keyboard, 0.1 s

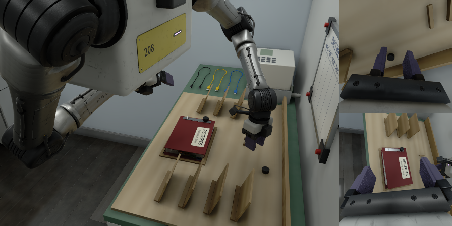R -48 436 904, 55 55 63, 83 -47 -31, 94. L 290 620 797, 0 100 0, 81 0 58, 36. Base. Camera 721, -1 52 85, 100 2 0

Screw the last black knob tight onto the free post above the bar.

L> d6 f1 s9 q10
